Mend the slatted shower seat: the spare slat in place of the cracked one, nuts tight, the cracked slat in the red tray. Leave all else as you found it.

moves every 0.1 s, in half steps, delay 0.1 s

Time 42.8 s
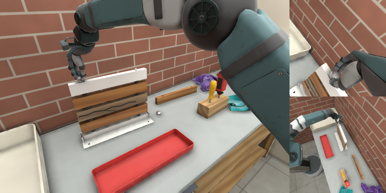C528 R436552394497600502426497568021t515529624i524563625m506565625e526500316

R500488500
R500484500
R501480498
R494472492500498500500
R484468481500496500500
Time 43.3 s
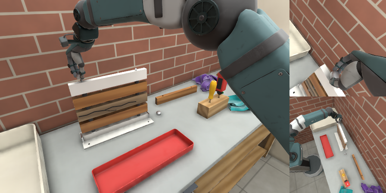C528 R436550394497600502426497568021t515529624i524564625m506566625e526500316

R468488464500492500500
R452514447500488500500
R440538432500486500500
R435552426500484500500
R443570435500486500500
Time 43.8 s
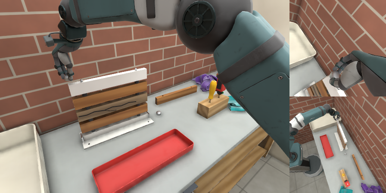C528 R427549384497600502421496562021t515529624i524564625m506566625e523501313

R455586452500490500500
R473602470
R484610481500496500500
R492614490
R496616493
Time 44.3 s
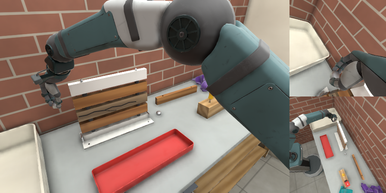C528 R417572373498600502417497555021t515529624i524564626m506566625e517505311

R497618495
R499618498
R499616498
R499614498
R500606500
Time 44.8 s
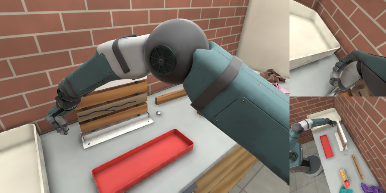C528 R416602372497600502416497554021t515529624i524564626m506566625e511514314

R500596500
R500574500
R500550500
R500524500
hold
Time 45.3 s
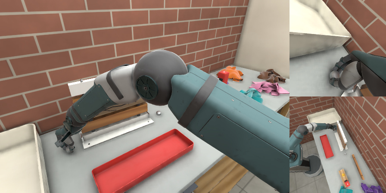C528 R416624371497600502416497554021t515529624i524564626m506566625e506525317

hold
R502498501500500500500
Rt500509498i499494498m500495499
hold
R501500498t500505499i500497499m500497499
Rt500501500i500501501m500500499
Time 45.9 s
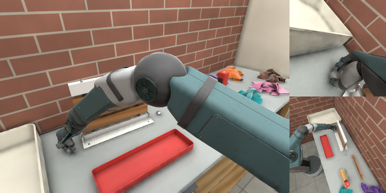C528 R416625372497600502416497554021t515529624i524563625m506565625e506526317

R500500500t500498500i500503501m500503500
Rt500496500i500505500m500504500
Rt500492500i500510499m500508500
Rt500494500i500508499m500506500
Rm500503500
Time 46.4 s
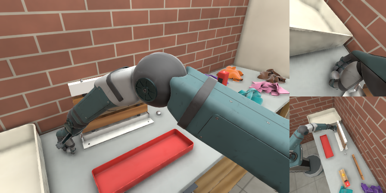C528 R416625371497600502416497554031t515524624i524569626m506570625e506526317

Ri500501500
hold
hold
R500468500t500496500i500503500m500504500
R502434499
R514406494498502501500
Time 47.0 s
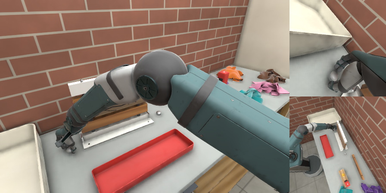C528 R416621371497600502416497554042t515519624i524575625m506575625e506525317

R529400485498504501500
R543404479498506501500
R554410471496506501500
R560414469
R563414468496504499500
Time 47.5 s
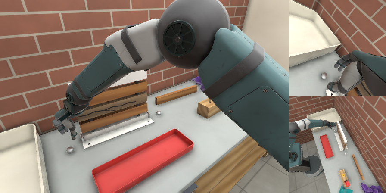C528 R425598366496600500418496558046t515517624i524577625m506577625e516506311

R564416470496506499500
R563416476496508501500
R563412488496508501500
R563410503496510499500
R560412525496514499500
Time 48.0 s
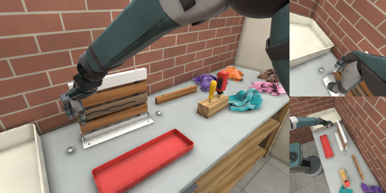C528 R441576361495600498422497563046t515517624i524577625m506577625e533489301

R554418544496516499500
R547424563498518501500
R541432576498520501500
R534440586498520501500
R530448593498520499500
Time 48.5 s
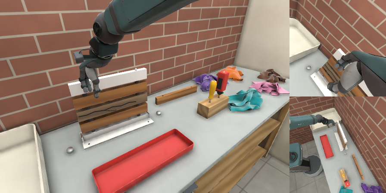C528 R454556374493600496433498574046t515517624i524577625m506577625e543483299

R527452599498518499500
R526452601498518501500
R525454598498518501500
R524458594499518502500
R522474579499514502500
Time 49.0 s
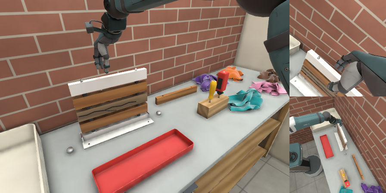C528 R460543398492599494446500584046t515517624i524577625m506577625e541489310

R517494559499510502500
R510522532
R505542514500502500500
R501536502
hold
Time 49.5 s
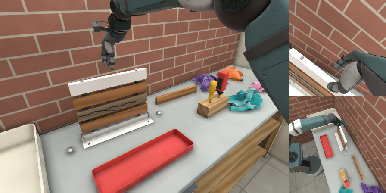C528 R462547408491599494451500587046t515517624i524577625m506577625e539494318

hold
hold
hold
R502532501t500504500i500496500m500495500
R502562499t501508499i499497500m500497499
R502574499t500504500i500497500m500496500
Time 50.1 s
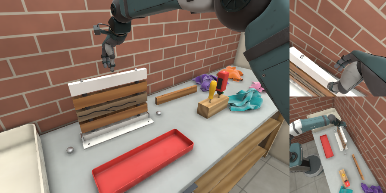C528 R462549408491599495451500587044t515517624i524576625m506576625e539494318

R500560500t501510498i499496499m500496499
R500536500t500499500i500499500m500499500
Rt501508499i500496500m500496500
Rt500495501i501501501m500501501
hold
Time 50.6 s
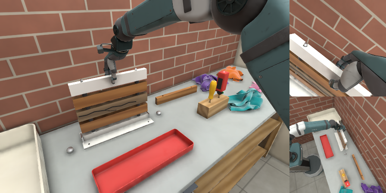C528 R462562408491599494451500587031t516525623i523571625m506571625e538495319

Rt499494501i500502500
hold
Rt500504500i500495500m500495500
Rt500505500
Rt500505500i500495500m500495500
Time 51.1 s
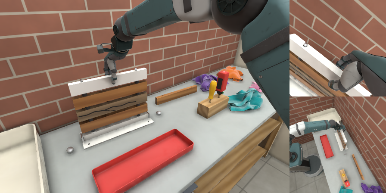C528 R462562408491599494451500587032t515523624i524570625m506570625e538495319

Rt500504500i500494500m500495500
Rt500504500i500495500m500495500
Rt500504500i500495500m500495500
Rt500504500i500500499m500500499
Rt500504500m500501499
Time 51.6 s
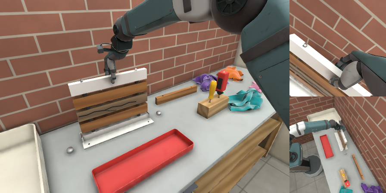C528 R462562409491599495451500587020t515529624i524564626m506564626e538495319

Rt501510497i499492498m500493497
Rt502520492i498485496m499486495
Rt503529487i497481494m499482493
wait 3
R500498500501500502500
R500494500
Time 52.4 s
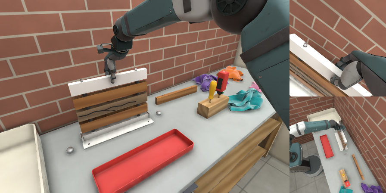C528 R462562409491599495451500587016t516532624i524563625m506563625e538495319

R502484501501500502500
R502466501
R502464499
R501476498
R500490500500500500500
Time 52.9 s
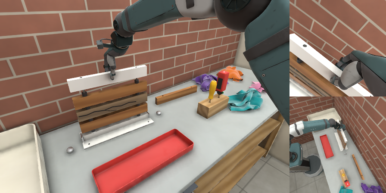C528 R462557409489599496452498587016t515532624i524562625m506563625e539494318

hold
hold
R500494500
R500486500
R500466500
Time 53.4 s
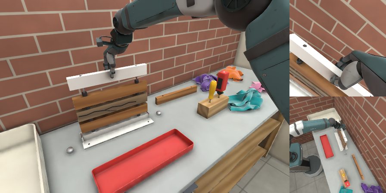C528 R462556409489599496452498587016t515532624i524562625m506562625e539494318

R500446500
R500436500
R501438498
R501460498
R500482500
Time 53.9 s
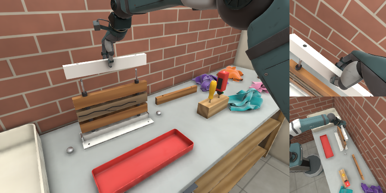C528 R462543409489599496451498587016t515532624i524562625m506562625e539493317

hold
hold
R512486480
R524480459500498500500
R532500443
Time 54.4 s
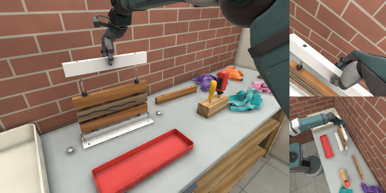C528 R463541407489599496451498587016t515532624i524562625m506562625e540492316

R535534441500498500500
R531570446
R528588450500498500500
R525598453
R524602459
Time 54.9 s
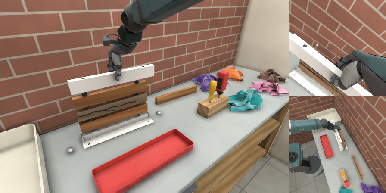C528 R471555393489599496450498587016t515531624i524562625m506562625e548484305

R520604464
R517606469498498499500
R515608475
R512610480
R511612484
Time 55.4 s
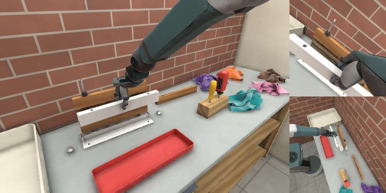C528 R476583385489599496449498586016t515531624i524562625m506562625e547484305

R508610488
R505610491
R504604495
R503590497
R502572499
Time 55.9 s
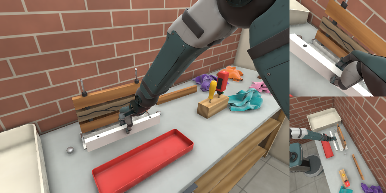C528 R477611382489599495449499586016t515531624i524562625m506562625e538493315

R500550500
R500534500
R500516500
hold
hold
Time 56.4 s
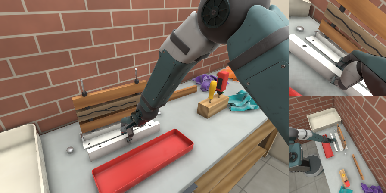C528 R477621382489599495449498586016t515531624i524562625m506562625e534499321

R502500501t502523492i498488496m499489496
Rt501508498i499496499m500496499
Rt500499500i500501500m500501500
Rt500497500i500503500m500503500
Rt500496500i500505500m500505500
Rt500492500i500509500m500509500
Ri500506500m500506500
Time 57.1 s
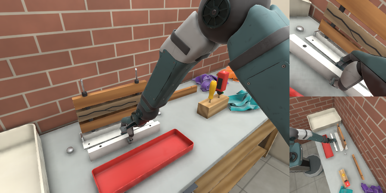C528 R477621382489599496449498586025t515527624i524567626m506567626e534499321

Rt500496500
hold
hold
R500500500
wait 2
R500468500t500494500i500506500m500505500
R500432500
R499402502
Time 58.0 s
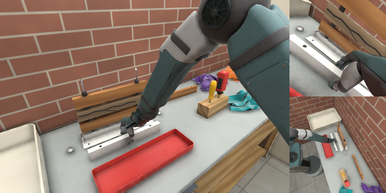C528 R477620382489599495449498586037t515521624i524573626m506573626e534498320

R496392505
R492388512
R491388516
R488390522499500498500
R484392529
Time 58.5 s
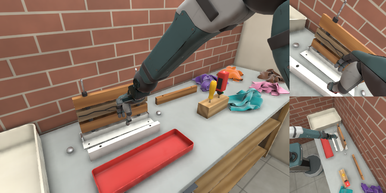C528 R476593384489599496449498586046t515516624i524578626m506577626e543487309

R479394540
R475398547500502500500
R470408556
R466414563500502500500
R464422565500502500500
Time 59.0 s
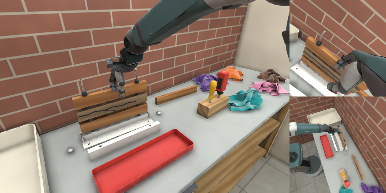C528 R470566394490599495450499587046t515516624i524578626m506577626e545486308

R467436559500502500500
R472470548
R480506536
R488542520
R495558509
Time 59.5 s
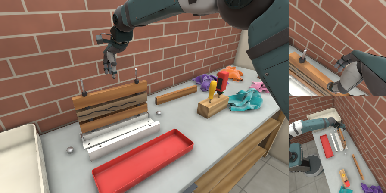C528 R463555408491599495451500587046t515516624i524578626m506577626e539494317

R499546502
hold
hold
hold
R503532497t500504500i499498500m500498499
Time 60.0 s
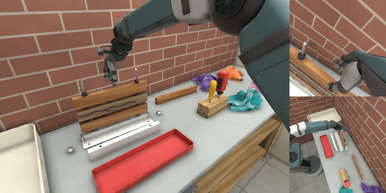C528 R462563409490599495451500587046t515516624i524578626m506577626e537496319

R504562495498502499500t501514498i499493499m500493498
R504572495t500505500i500497500m500497500
R501558498t501515497i499492498m500492498
R501534498t500502500i500497500m500498500
Rt499495501i500501500m500501501
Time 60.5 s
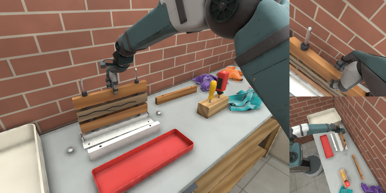C528 R463576408491599494452501587031t516526623i524572625m506571624e536497321

R502502501t499491502i501503501
hold
R500500500t500504500i500496500m500495500
hold
Rt500505500i500496500m500495500
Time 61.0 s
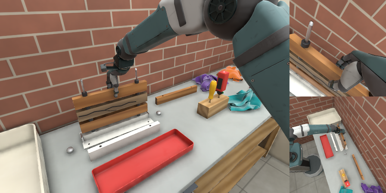C528 R463577408490599494452500587034t515523624i524571625m506571625e536498321

Rt500504500i500496500m500495500
Rt500503500i500496500m500499500
Rt500504500i500496500
Rt500504500i500501500
Ri500501500
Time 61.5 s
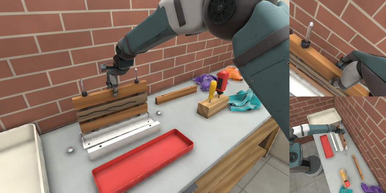C528 R463577408490599494452500587022t515530624i524566625m506566626e536498321

Rt500499500i500499500
Rt501510497i499492498m500493498
Rt502522492i498487496m500488495
Rt503530487i498484495m499484493
hold
Ri498484495
R499498502
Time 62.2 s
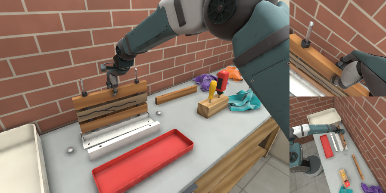C528 R463577408490599494452500587016t515534624i524564625m506565625e536498321

R499496502502500501500
R499490502503500503500
R500468500
R502446501
R502428501
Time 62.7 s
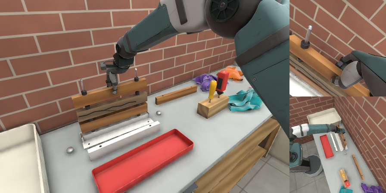C528 R462574408489599496452499588016t515534624i524564625m506565625e537497320

R500426500
R500428500
R502436501
R500460500
R500484500
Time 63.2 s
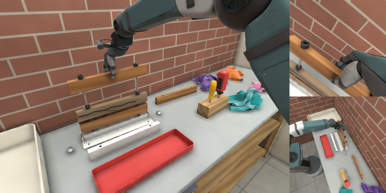C528 R462557408489599496452499587016t515534624i524564625m506565625e539494318

hold
hold
R502500499
R502508499
R502510499
R501506498498500499500
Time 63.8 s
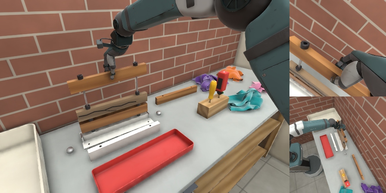C528 R463558408489599496452498587016t515533624i524564625m506564625e539494318

R501492498
R501480498
R502482499
hold
R500498500
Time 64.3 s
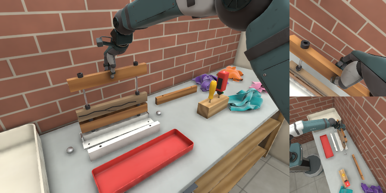C528 R463556408490599495452499588016t515533624i524564625m506565625e539494317

hold
hold
R500494500
R500486500
R500466500
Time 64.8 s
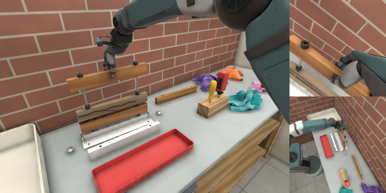C528 R463556408490599495452499588016t515533624i524564625m506565625e539494317

R500448500
R500436500
R501440498
R501460498
hold
